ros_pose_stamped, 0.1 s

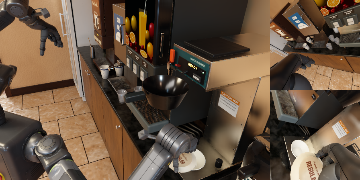R 165 -671 303, 11 -13 -98, 99 -6 12, 65, tips 16 -9 124, 15 97 125, 6 45 63, -11 42 56, -22 42 51. L 298 -45 584, 0 0 -100, -100 0 0, 96, tips 15 12 123, 21 -106 124, 4 -106 125, -13 -107 122, -28 -104 102. Camera -404 -716 887, 81 32 -49, 37 -93 0
right_pose: {position: {x: 0.1654, y: -0.6709, z: 0.3035}, orientation: {x: 0.730, y: 0.678, z: -0.003, w: 0.089}}
right_gripper: {position: 0.0652}
right_thumb: {thumb_x: 0.0157, thumb_y: -0.0090, thumb_z: 0.1238}
right_index: {index_x: 0.0149, index_y: 0.0975, index_z: 0.1251}
right_middle: {middle_x: 0.0064, middle_y: 0.0449, middle_z: 0.0627}
right_ring: {ring_x: -0.0105, ring_y: 0.0424, ring_z: 0.0558}
right_little: {little_x: -0.0220, little_y: 0.0416, little_z: 0.0506}
left_pose: {position: {x: 0.2975, y: -0.0452, z: 0.5835}, orientation: {x: -0.707, y: 0.707, z: 0.000, w: 0.001}}
left_gripper: {position: 0.0960}
left_thumb: {thumb_x: 0.0150, thumb_y: 0.0120, thumb_z: 0.1231}
left_index: {index_x: 0.0211, index_y: -0.1057, index_z: 0.1242}
left_middle: {middle_x: 0.0040, middle_y: -0.1062, middle_z: 0.1253}
left_ring: {ring_x: -0.0125, ring_y: -0.1069, ring_z: 0.1215}
left_little: {little_x: -0.0281, little_y: -0.1044, little_z: 0.1022}

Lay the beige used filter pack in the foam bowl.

right_pose: {position: {x: 0.1679, y: -0.6714, z: 0.2463}, orientation: {x: 0.730, y: 0.679, z: -0.004, w: 0.079}}
right_gripper: {position: 0.0502}
right_thumb: {thumb_x: 0.0167, thumb_y: 0.0010, thumb_z: 0.1258}
right_index: {index_x: 0.0149, index_y: 0.0855, index_z: 0.1271}
right_middle: {middle_x: 0.0064, middle_y: 0.0450, middle_z: 0.0626}
right_ring: {ring_x: -0.0108, ring_y: 0.0426, ring_z: 0.0557}
right_little: {little_x: -0.0212, little_y: 0.0408, little_z: 0.0512}
left_pose: {position: {x: 0.2972, y: -0.0448, z: 0.5836}, orientation: {x: -0.707, y: 0.707, z: 0.000, w: 0.001}}
